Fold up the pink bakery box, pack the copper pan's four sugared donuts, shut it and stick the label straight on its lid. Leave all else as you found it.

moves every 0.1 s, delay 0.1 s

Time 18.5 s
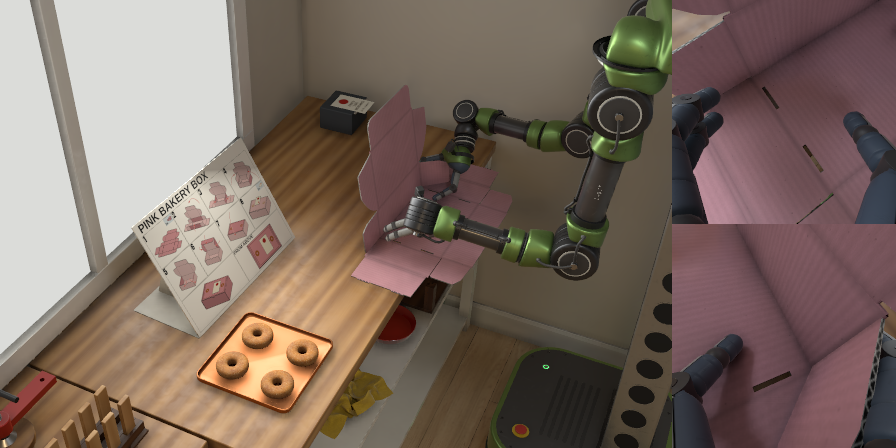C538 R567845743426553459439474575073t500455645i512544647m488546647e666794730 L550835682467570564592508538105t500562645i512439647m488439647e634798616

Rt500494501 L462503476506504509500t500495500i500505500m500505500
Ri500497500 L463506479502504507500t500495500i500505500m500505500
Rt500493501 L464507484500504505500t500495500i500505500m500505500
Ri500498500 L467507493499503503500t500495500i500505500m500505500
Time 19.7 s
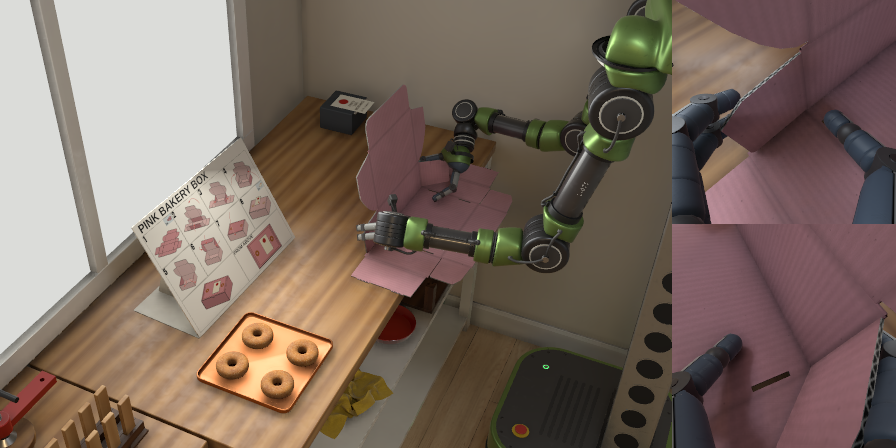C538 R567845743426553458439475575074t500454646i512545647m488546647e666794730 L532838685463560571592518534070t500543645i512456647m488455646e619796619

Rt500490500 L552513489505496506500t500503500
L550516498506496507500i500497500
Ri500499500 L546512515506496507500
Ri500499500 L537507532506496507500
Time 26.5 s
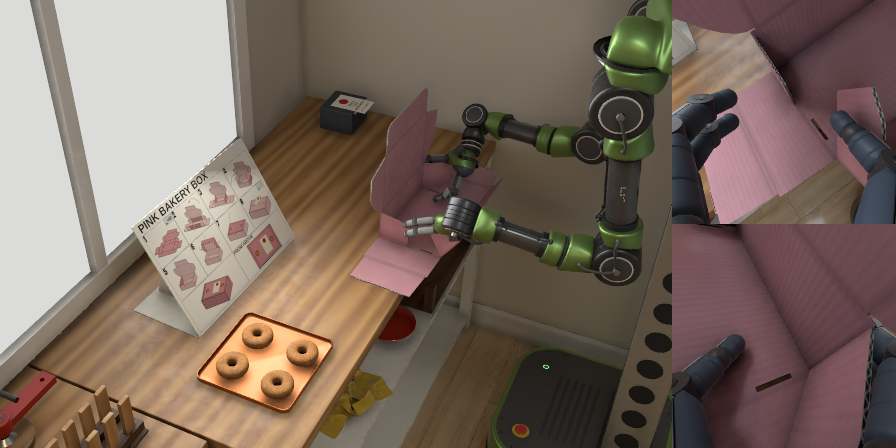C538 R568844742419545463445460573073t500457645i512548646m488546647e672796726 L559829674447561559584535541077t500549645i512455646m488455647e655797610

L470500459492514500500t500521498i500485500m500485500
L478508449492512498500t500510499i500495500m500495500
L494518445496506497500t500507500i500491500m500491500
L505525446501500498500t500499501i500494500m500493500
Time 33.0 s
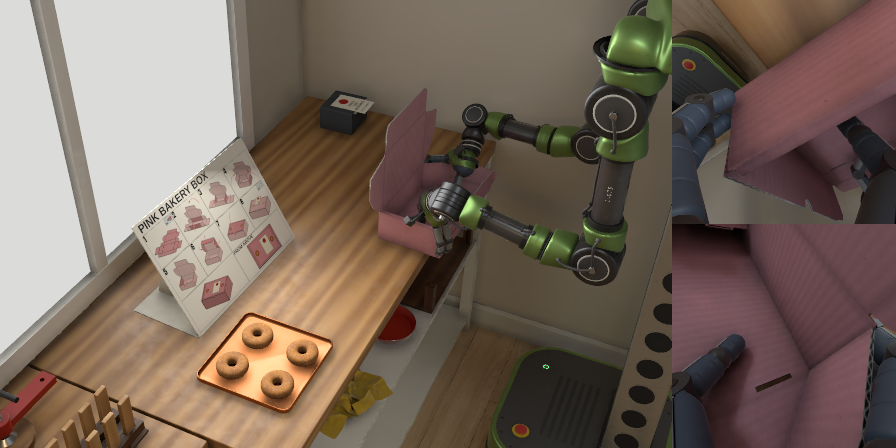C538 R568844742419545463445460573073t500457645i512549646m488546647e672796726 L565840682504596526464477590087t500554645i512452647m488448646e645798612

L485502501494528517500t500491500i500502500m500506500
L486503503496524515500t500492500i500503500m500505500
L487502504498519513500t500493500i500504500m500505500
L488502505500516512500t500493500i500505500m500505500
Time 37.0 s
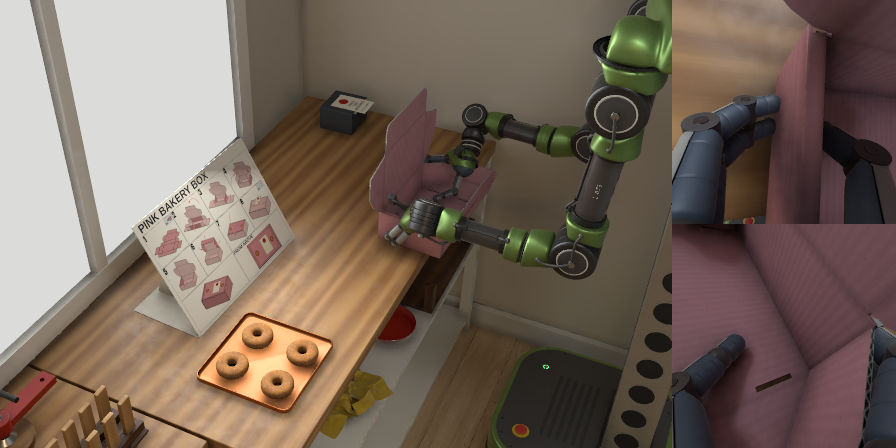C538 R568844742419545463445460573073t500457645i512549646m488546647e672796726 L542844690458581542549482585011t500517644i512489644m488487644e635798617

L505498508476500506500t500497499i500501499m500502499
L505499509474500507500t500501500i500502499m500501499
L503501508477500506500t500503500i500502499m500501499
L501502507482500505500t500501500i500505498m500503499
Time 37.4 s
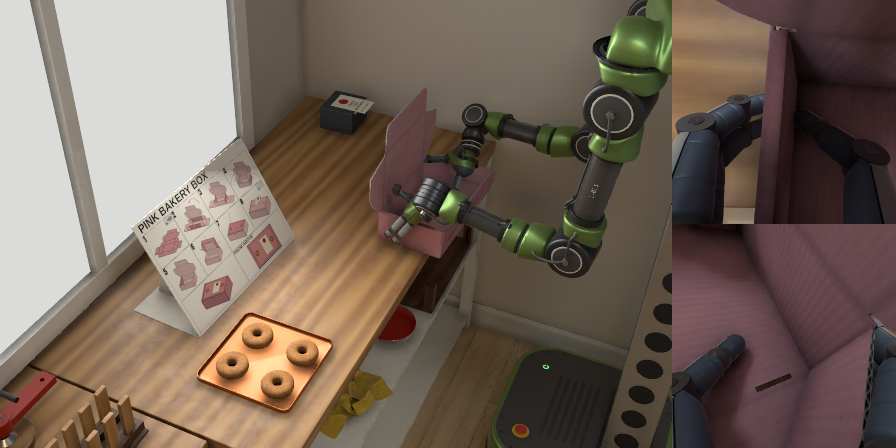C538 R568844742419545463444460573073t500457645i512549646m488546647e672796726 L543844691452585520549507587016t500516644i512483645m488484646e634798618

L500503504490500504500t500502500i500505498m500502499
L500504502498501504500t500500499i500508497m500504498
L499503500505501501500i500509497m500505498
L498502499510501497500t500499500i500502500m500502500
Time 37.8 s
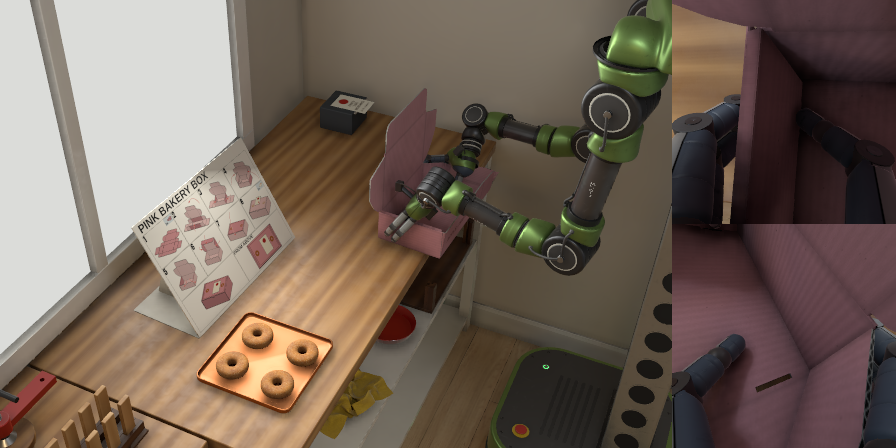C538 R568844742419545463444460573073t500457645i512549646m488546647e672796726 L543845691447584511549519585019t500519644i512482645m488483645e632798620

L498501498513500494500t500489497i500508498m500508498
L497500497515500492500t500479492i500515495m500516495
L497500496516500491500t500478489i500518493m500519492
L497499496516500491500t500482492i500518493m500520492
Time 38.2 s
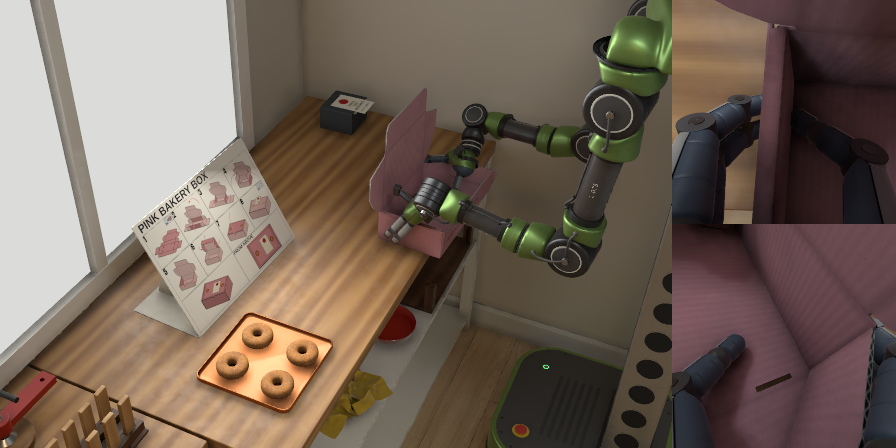C538 R568844742419545463445460573073t500457645i512549646m488546647e672796726 L542845691452585523550504587008t500511642i512486644m488486645e634798618

L498498497515500492500m500519492
L498497498513500493500i500514495
L499497498511500494500t500483491
L499496499508500496500t500482491m500518492
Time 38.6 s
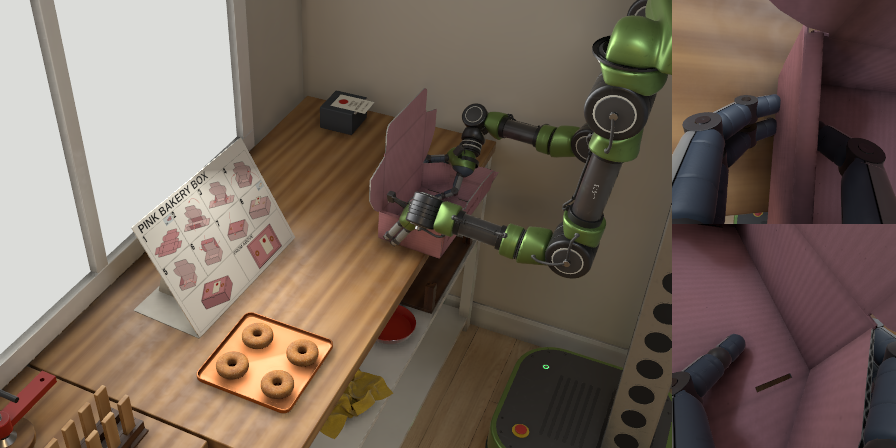C538 R568844742419545463444460573073t500457645i512549646m488546647e672796726 L542845690460584537549486586004t500511642i512490644m488489644e633798618

Lm500519492
hold
hold
L499497500t500480490i500512495
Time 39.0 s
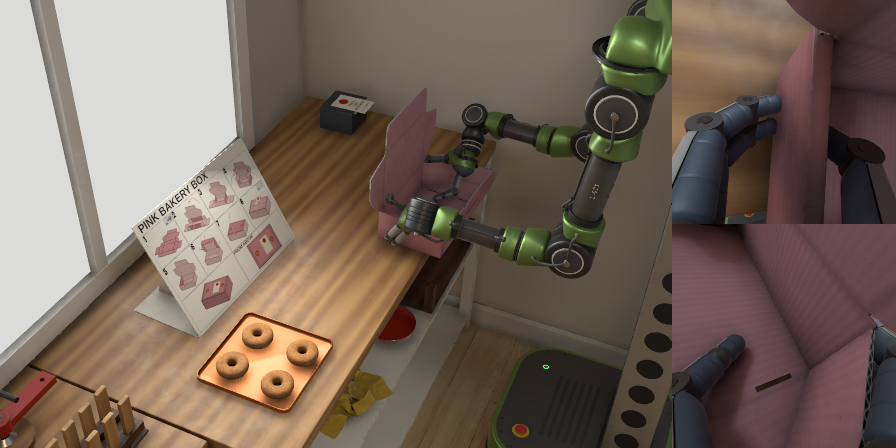C538 R568844742419545463445460573073t500457645i512549646m488546647e672796726 L542844690462583541549480585004t500511643i512491644m488489645e633798618

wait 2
L501499500499498510500t500483491i500510496m500517493
L502500501498497520500t500485493i500508497m500515494
L503502500496498523500t500487494i500506498m500514495
L502504500495499520500t500488494m500513495
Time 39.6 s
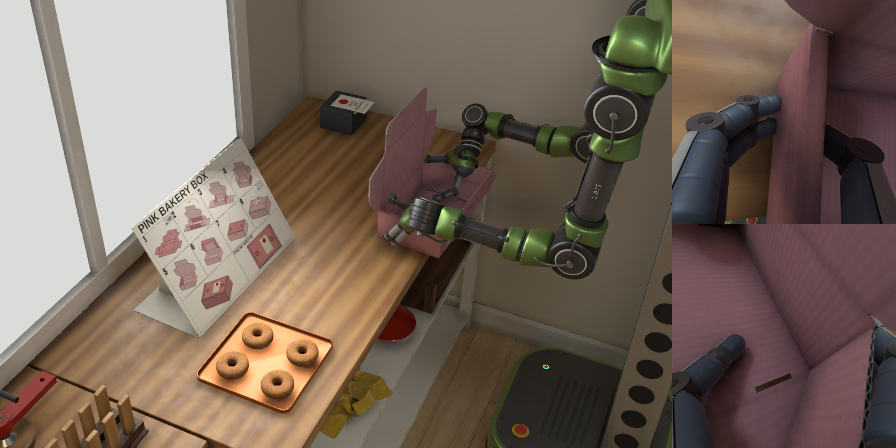C538 R568844743419545463445460573073t500457645i512549646m488546647e672796726 L541844690455580540549485586004t500511643i512490645m488489645e636799616

L502508500495499513500t500489495m500511496
L501513500496499507500t500489495i500505497m500510496
L501518500t500489495i500504498m500508497
L502521501i500505497
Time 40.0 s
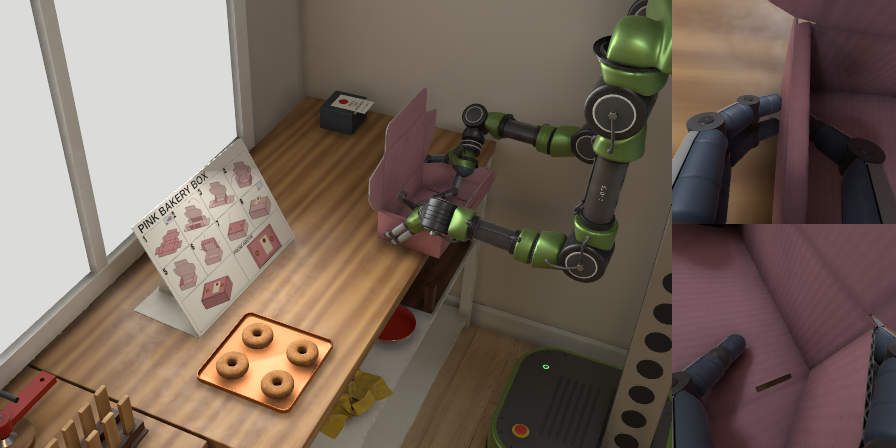C538 R568844742419545463445460573073t500458645i512549646m488546647e672796726 L541844690443574536551497586004t500512644i512491645m488491645e640799614

L502521501i500505498m500507497
hold
hold
hold
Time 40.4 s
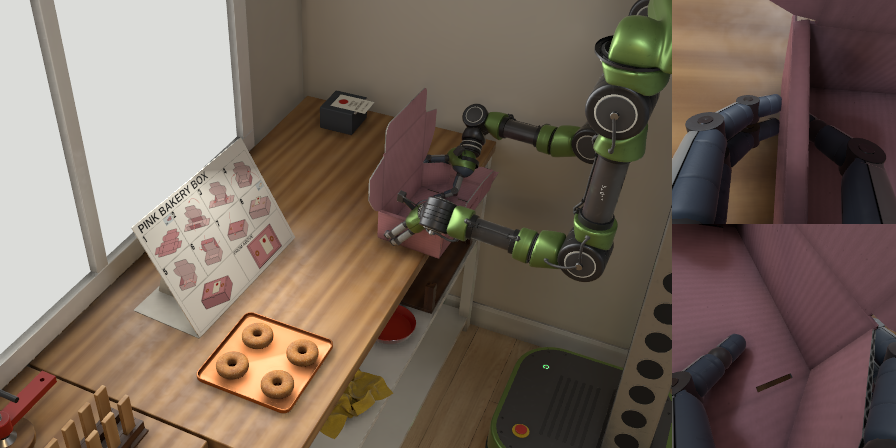C538 R568844742419545463445459573073t500458645i512550646m488546647e672796726 L541845690444575535551498586004t500513643i512491644m488491645e639798615

L501517501501498504500t500487494i500507497m500509496
L501514501502498502500t500486494
L501510500503498501500
L501507500504498499500m500510496
L501504500504498498500
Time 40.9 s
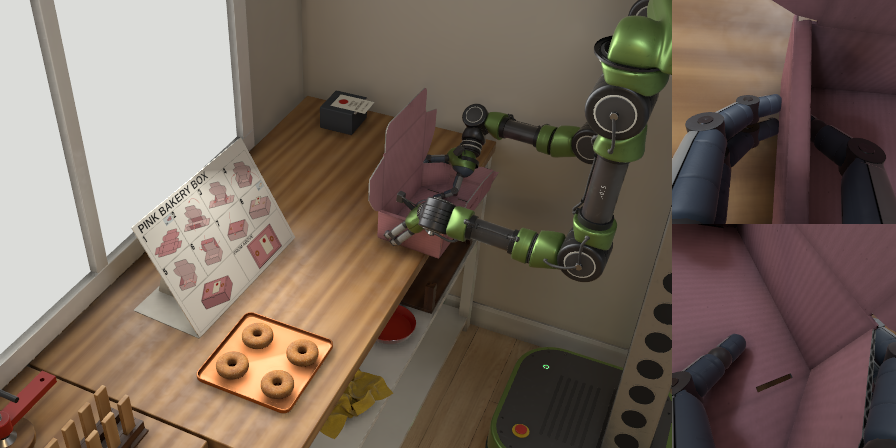C538 R568844742419545463445460573073t500458645i512550646m488546647e672796726 L541845690445575536551496586004t500512643i512491644m488491645e639799615

L501501500503499498500
L501500500502499498500
hold
Lt500486494i500509497m500512495
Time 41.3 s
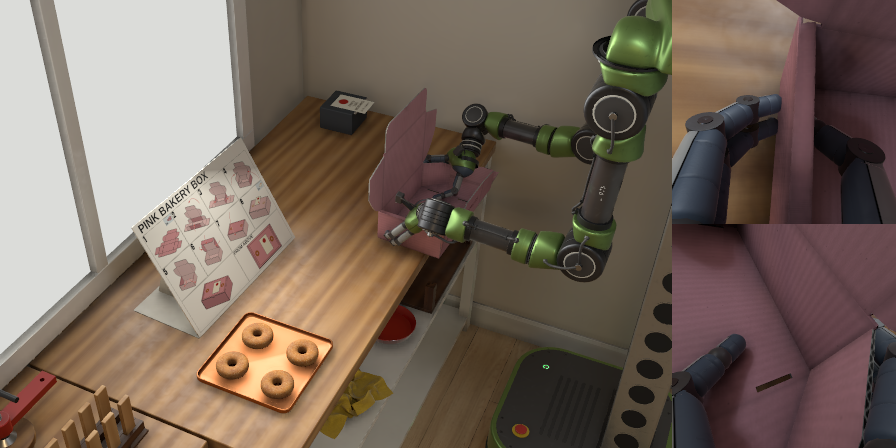C538 R568844742419545463445460573073t500458645i512549646m488546647e672797726 L541844690447576538550492586004t500512643i512491644m488490645e639799615

L501501500
L501504500500500502500
L501507500499500503500
L501510500499500503500
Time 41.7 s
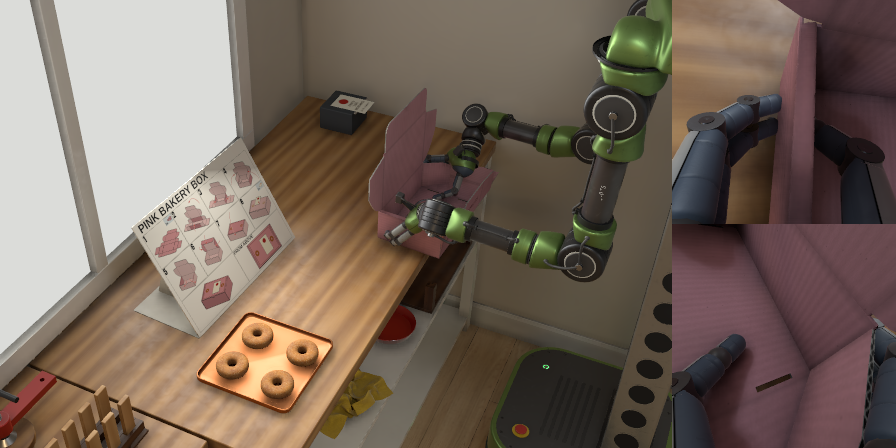C538 R568844742419545463445460573073t500458645i512549646m488546647e672796726 L541844690446575538550492587004t500512644i512491645m488490645e639799615

L501513501498500503500
L501516501498500504500
L501518500498499505500
L501521500498499506500
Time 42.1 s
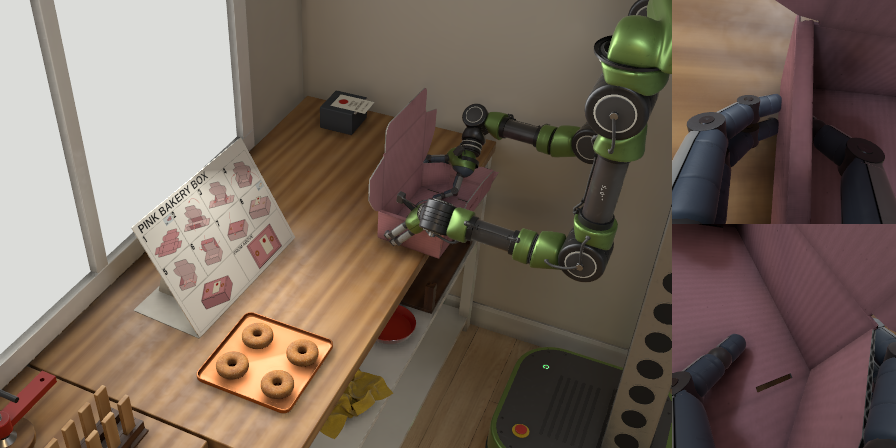C538 R568844742419545463445459573073t500458645i512549646m488546647e672796726 L541845690444574537551495586004t500512644i512491645m488491645e639799615

L501524501498498506500
hold
L502524501499498505500
hold
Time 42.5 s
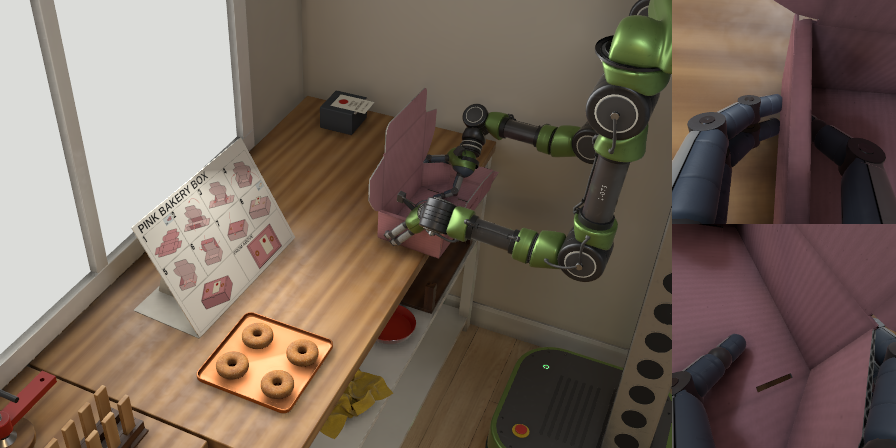C538 R568844742418545463445459573073t500458645i512550646m488546647e672796726 L541845690444575536551497586004t500513644i512492644m488492645e639798615

L502524501500498506500
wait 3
L501518501500498505500t500481491i500510495m500513495
L501512501499497503500t500478488i500513493m500515493
L501507501499497502500t500477488i500514493m500516493
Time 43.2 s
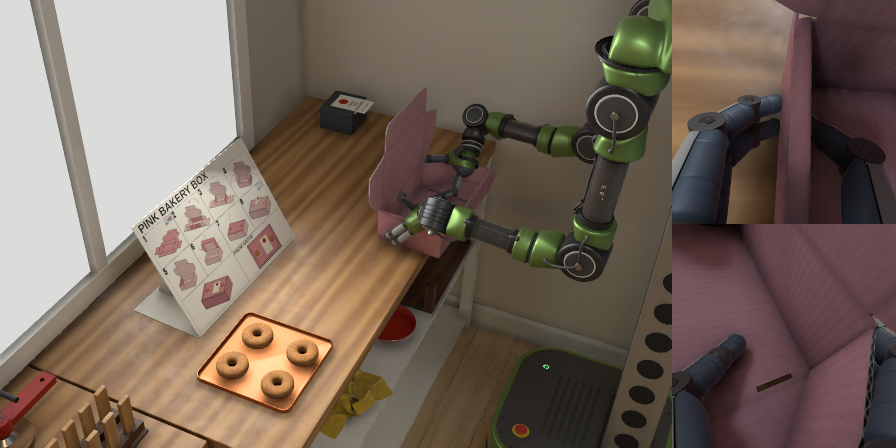C538 R568844742418545463445459573073t500458645i512550646m488546647e672796726 L541845689445575535552498586004t500513644i512492644m488492645e638799615

L501502501498498502500
L501501501496498503500
L501501502494498505500
L501502501492498506500
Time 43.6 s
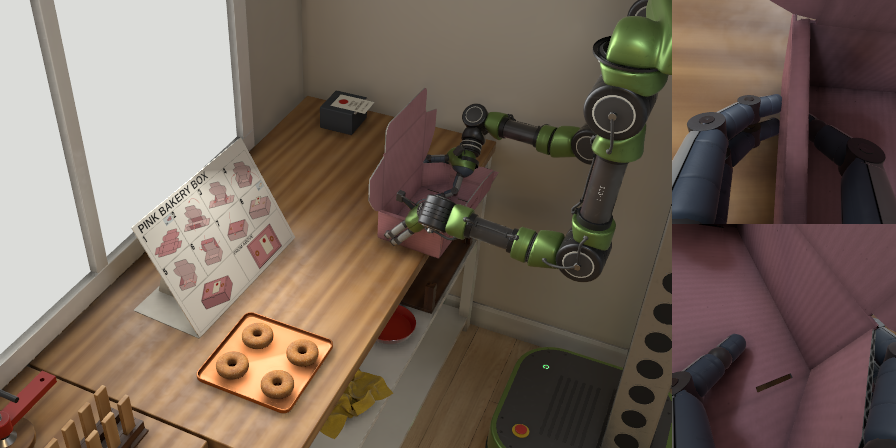C538 R568844742419545463445460573073t500458645i512550646m488546647e672797726 L541845690445576534551499586003t500512643i512492644m488492645e639799615

L501503501492498507500
L501504501492498507500
L501506501494498508500
L501509501495499509500
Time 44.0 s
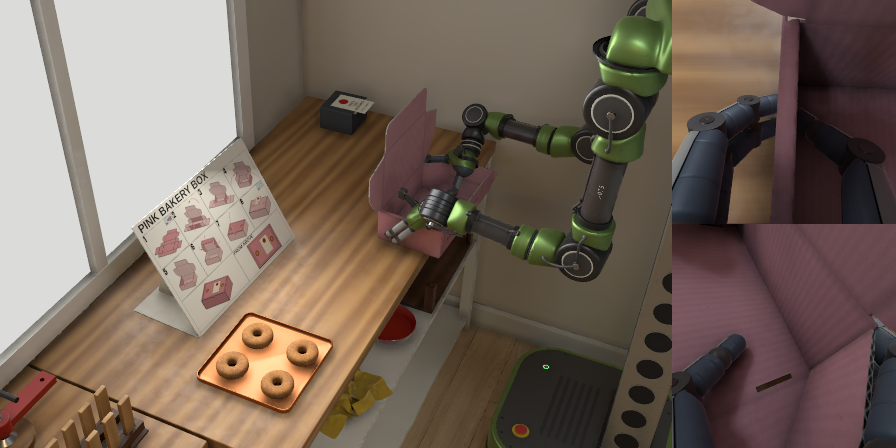C538 R568844742419545463445460573073t500458645i512550646m488546647e672796726 L541844690442576528551507586003t500512644i512491645m488492645e639799615

L501513501497499510500
L501516500498499511500i500517492m500516492
L501519499499500512500i500516492
L501521499500502511500
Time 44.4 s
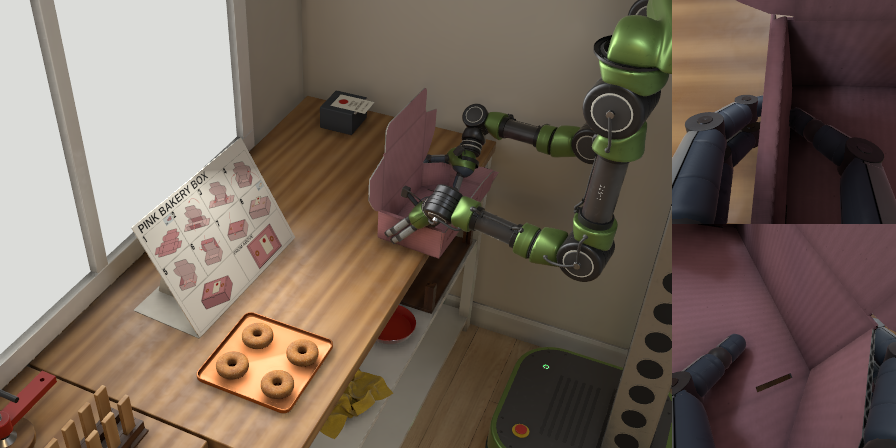C538 R568844742418545463445459573073t500458645i512550646m488546647e672796726 L542845690436574523549516586003t500510643i512489645m488491645e640799614

L500523498501503508500
L500522497501503505500
hold
R499512502505501500500
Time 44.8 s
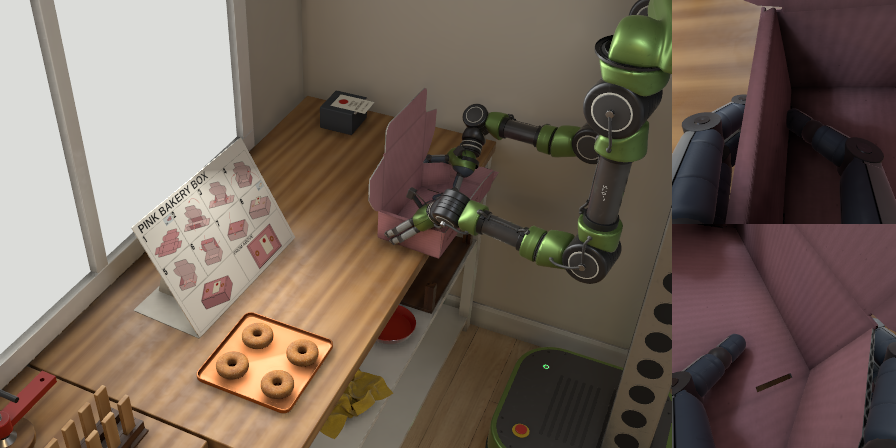C538 R568844742418545464445459573073t500458645i512550646m488546647e672796726 L542846691429567523547521586003t500508641i512487645m488490645e642798613

hold
hold
L499514498501501499500t500487494i500515494m500514494
L499508498502501497500t500490496i500513495m500511495
L499504498502501496500t500492497i500511496m500509496
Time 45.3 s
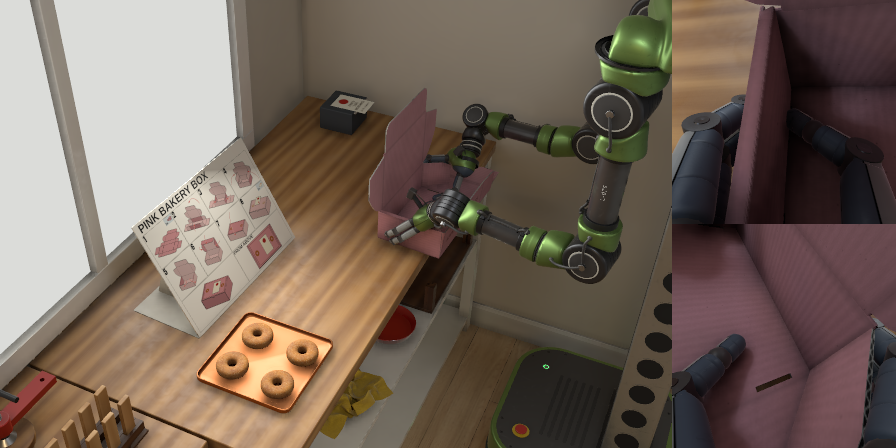C538 R568844742418545463445459573073t500457645i512549646m488546647e672796726 L542846691430567523548521585003t500508641i512487646m488490646e642799613

R499512501 L499500498502501496500t500494499i500509497m500508497
L499499498502501496500t500495499i500508497m500508497
L499499498502501495500t500496499m500507497
L498499498i500507498
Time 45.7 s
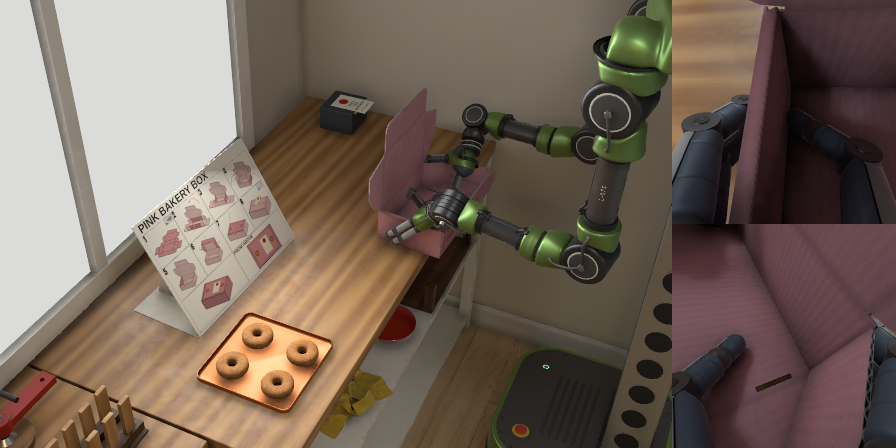C538 R568844742419545463445460573073t500457645i512549646m488546647e672797726 L542846691431569523547519586005t500509643i512486646m488489646e642799613

Lt500496499i500506498m500506498
Lt500497499
hold
hold
L498499498504502494500i500505498
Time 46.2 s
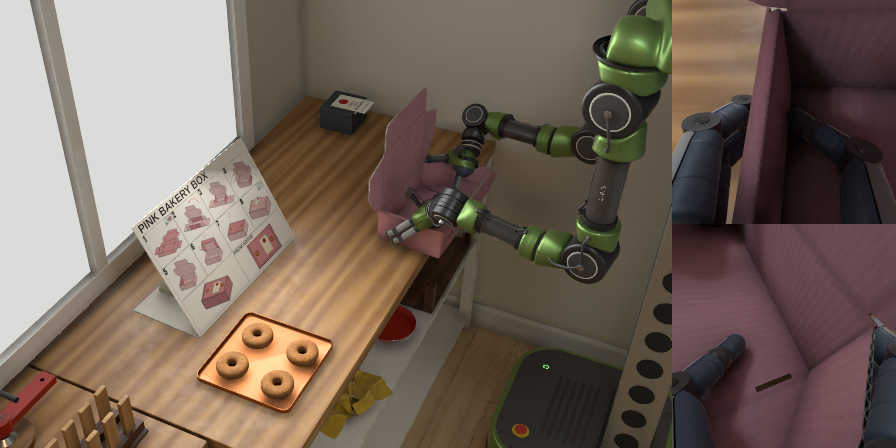C538 R568844742419545463445460573073t500457645i512549646m488546647e672796726 L542845690432570523547518587005t500510643i512486646m488489646e642799613

L498498498507502490500
L497497497510502488500
L497497497511503488500
L497499497511503491500
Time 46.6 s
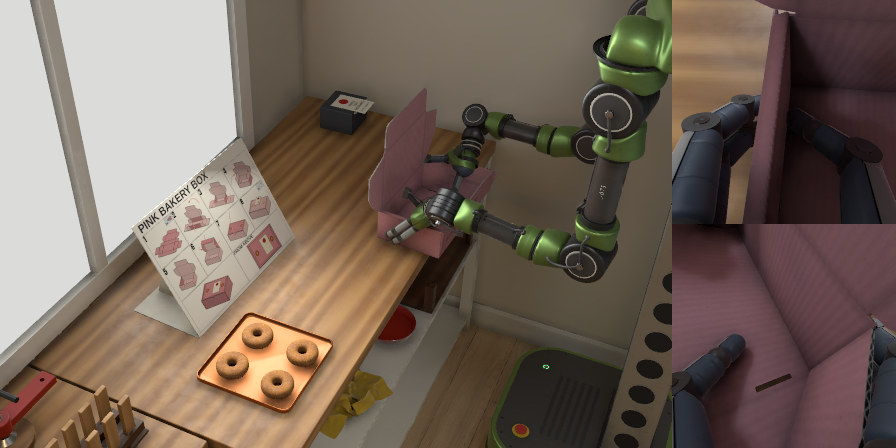C538 R568844742419545463445460573073t500457645i512549646m488546647e672796726 L542845690437574526547509588006t500510643i512486646m488488647e641799614

L497504497509503495500t500496499i500505499m500508497
L498509498507503500500i500504499
L498514498506503503500t500495498
L499518498505503504500
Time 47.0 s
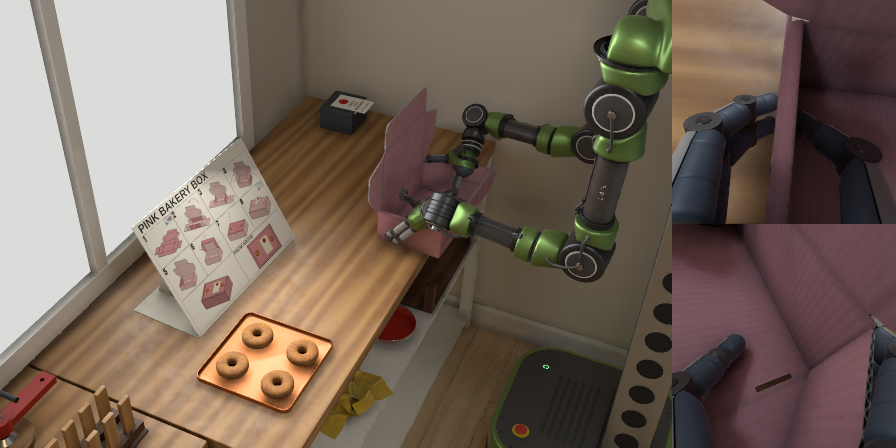C538 R568844742418545463445459573073t500457645i512549646m488546647e672796726 L542844690442575532548500588006t500510644i512488646m488488647e640799614

L499522498504503504500t500496498i500505498
L499525498504503505500
L499526498
L499527498
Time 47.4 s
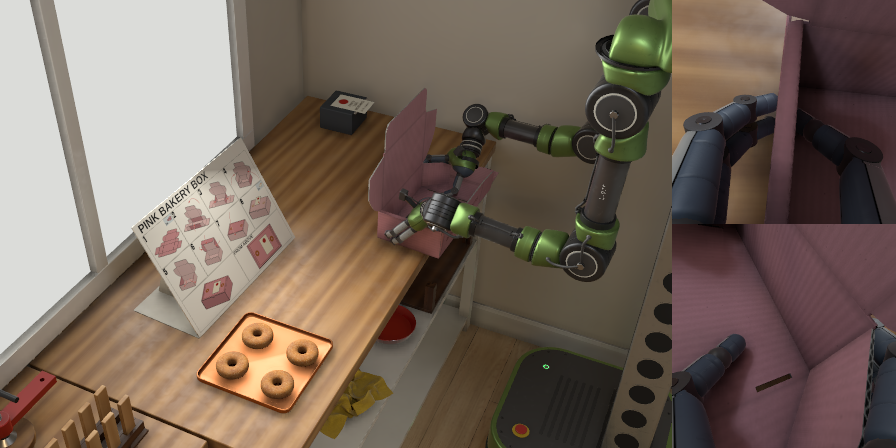C538 R568843742418544463445459573073t500457645i512549646m488546647e672796726 L542844690441574531548501588005t500510643i512488646m488488647e640798614

hold
hold
hold
L500520499508500500500
L500513499507499500500
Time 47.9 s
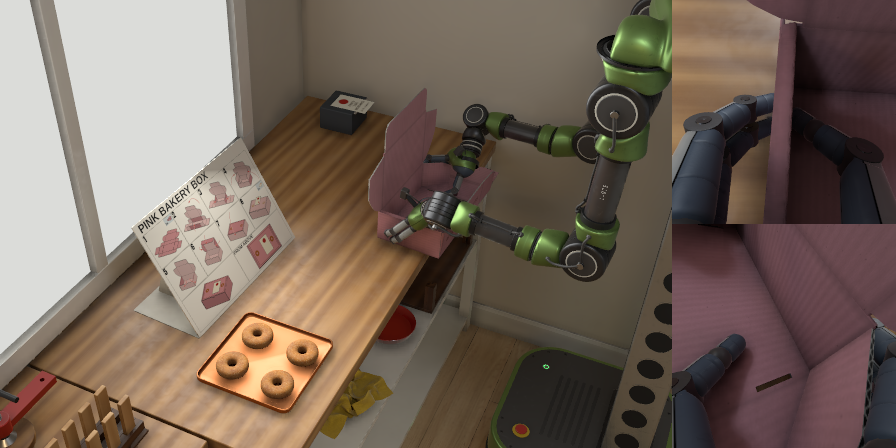C538 R568843742418544464445459573073t500458645i512549646m488546647e672796726 L541844690439573531550505586005t500511643i512488646m488489647e639799615

L500506499
L500499499507501502500t500496499i500503499m500505498
L499496500505503504500t500499500i500501500m500502500
L499496500t500501500i500499500m500499500
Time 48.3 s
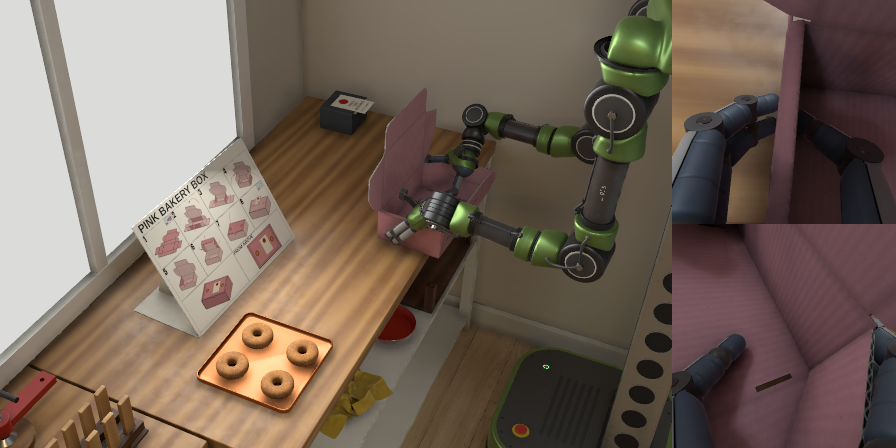C538 R568844742419545463445459573073t500458645i512549646m488546647e672797726 L542844690441575531547501588006t500511644i512489645m488489647e640799614

Lt500502500i500497500m500498500
Lt500502499i500497500m500498499
L500501500t500501499
L500504500i500499500
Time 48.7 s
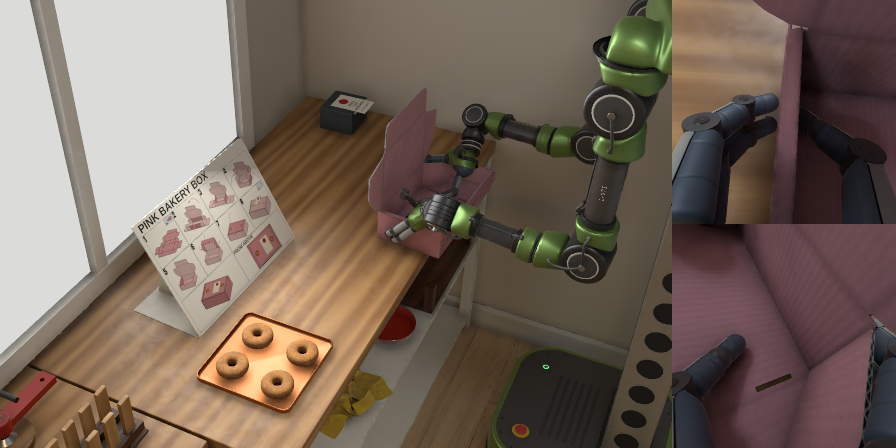C538 R568844742419545463445459573073t500457645i512549646m488546647e672796726 L542843690440573534549500587011t500515644i512486646m488487647e641799614

L500507500m500499500
L500508500t500498499
L500508500
hold
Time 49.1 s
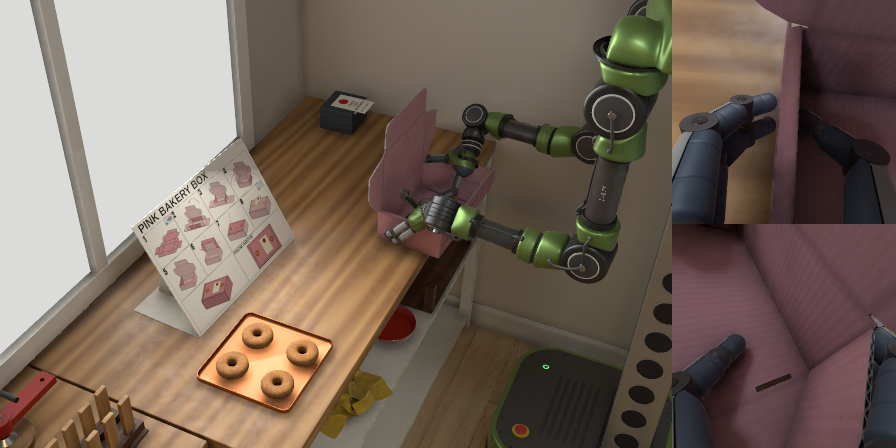C538 R568844742419545463445459573073t500457645i512549646m488546647e672796726 L542843690440572535549499587013t500516644i512486646m488486646e641799614

Lt500498500
hold
hold
Lt500504501i500503501m500504500
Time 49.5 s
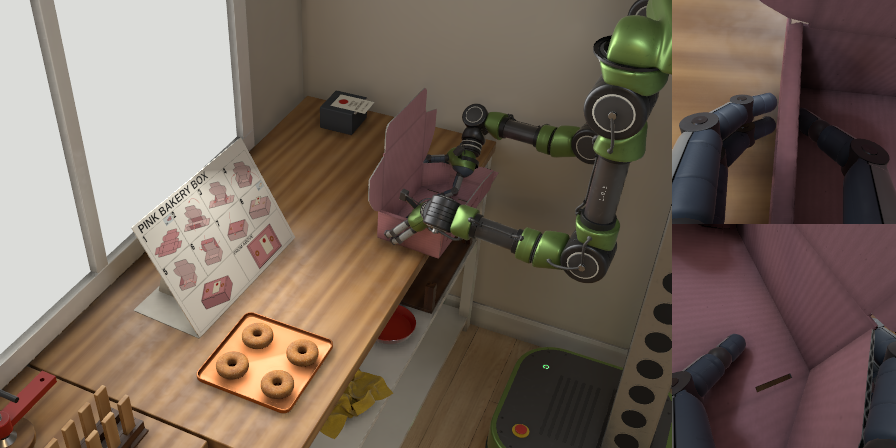C538 R568844742418545463445459573073t500457645i512549646m488546647e672796726 L542844690441573534550499587012t500515644i512486646m488486646e641799614

hold
L499507501t500504501m500504500
Lt500502501i500505500m500499500
Li500505500m500499500
L499506501t500498500i500502499m500503499
Lt500490496i500508496m500510496
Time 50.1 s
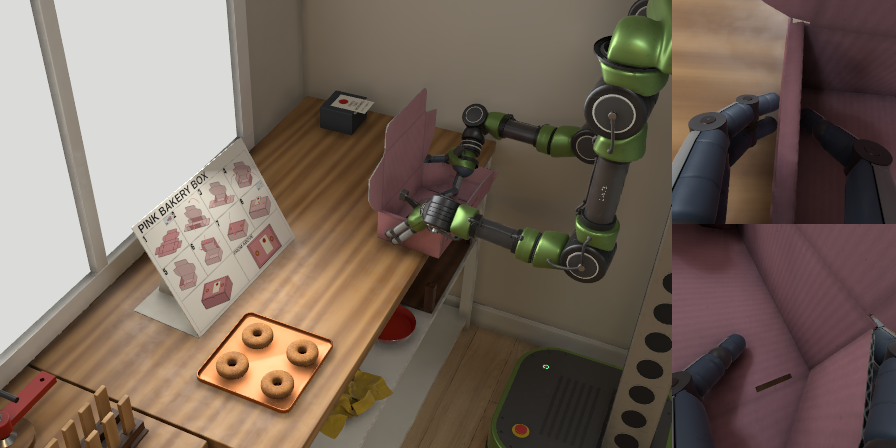C538 R568844742418545463445459573073t500458645i512549646m488546647e672796726 L542844690441573534549499587014t500520645i512489647m488487647e641799614

Lt500482492i500514493m500515493
Lt500482492i500516493m500516493
Li500516493m500516493
Lm500516493
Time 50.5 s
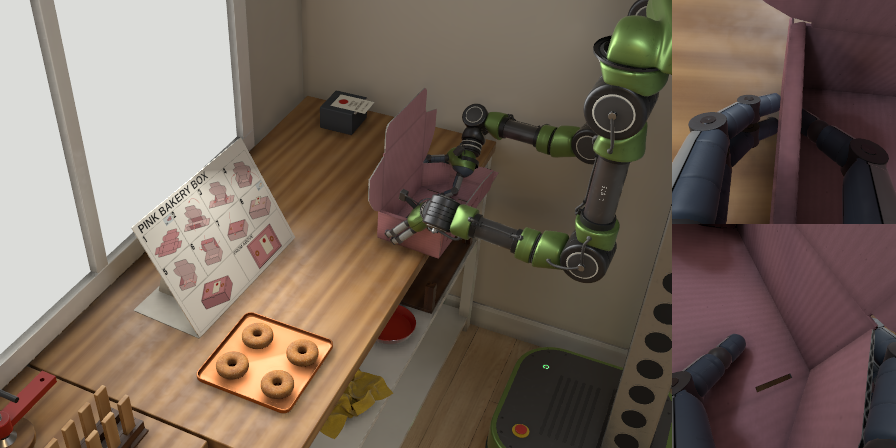C538 R568844742419545463445459573073t500458645i512549646m488546647e672796726 L542844690441574533549500587005t500512643i512491646m488491646e641799614

L500506502i500516493m500516493
hold
L500507502
Lm500516493
L500508502
L500510502
L500512502502501503500
L500515502
L500518502502501504500
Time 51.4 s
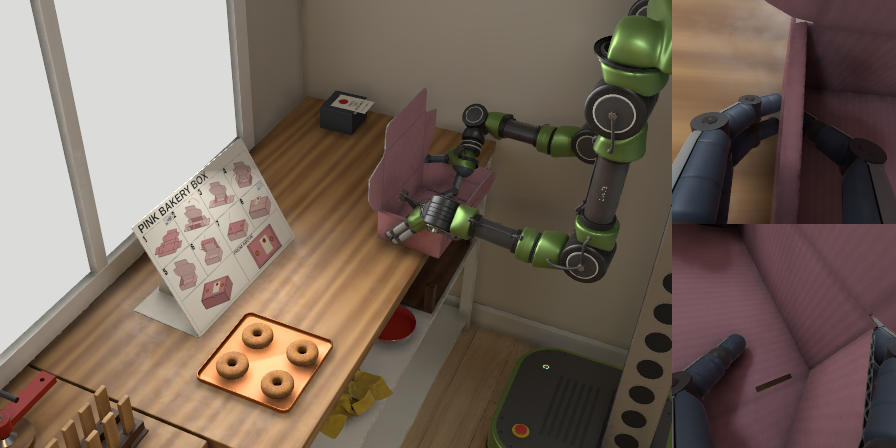C538 R568844742418545463445459573073t500458645i512549646m488546647e672796726 L542844690441573533549500587004t500512643i512491646m488491646e640799614

L500519502
hold
hold
hold
R504505512503503497500 L500516501i500514494m500515494
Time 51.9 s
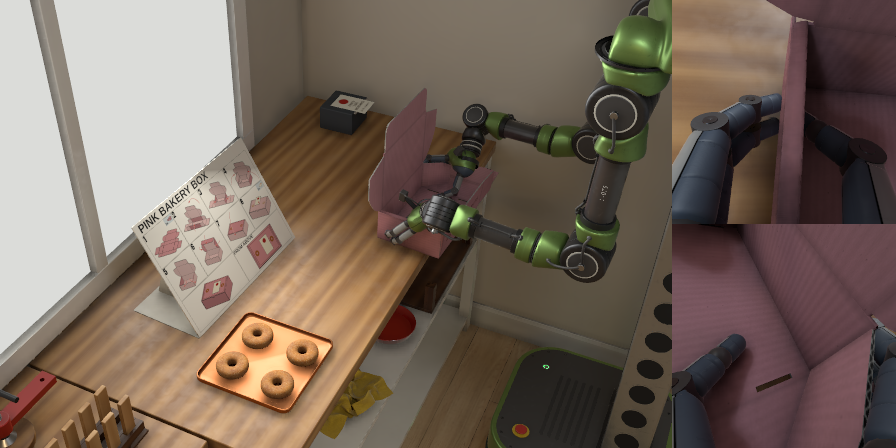C538 R568844742418545463445459573073t500458645i512550646m488546647e672796726 L542844690441574533549500587004t500512643i512492646m488491646e640799614

R509498523502505493500i500497501m500501500 L500513501501500503500
R517491533502506492500t500490501i500502501m500506500 L500510501501500502500t500488494i500512494m500513494
R525485536502506494500t500494500i500501500m500502500 L500508501501501502500t500488495
R538483537504506500500t500490500i500508500m500509500 Li500511495m500512495
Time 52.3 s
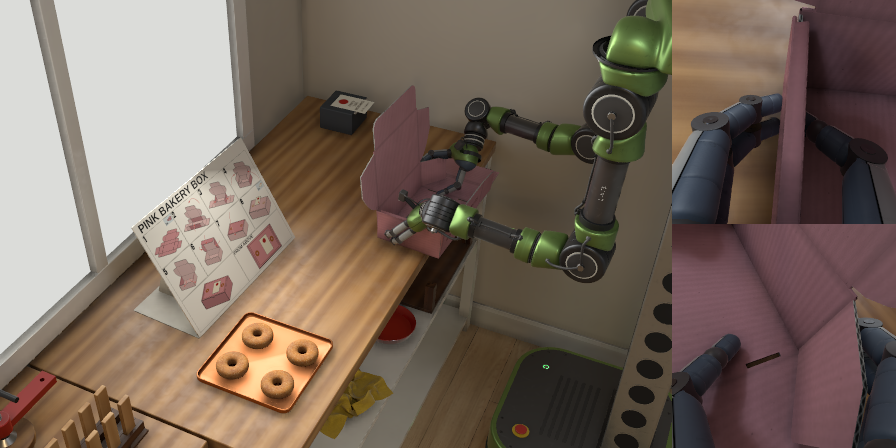C538 R572842749420550467446463575081t500451646i512549647m488549647e672797726 L541844689442574533549500587004t500513643i512492646m488492646e640799614

R549483535507506505500 Lt500489495
R554477526507506508500 L500508501501500502500
R552467513505507508500t500500499i500500499m500500499
R545458494501509506500t500501500i500498500m500499500
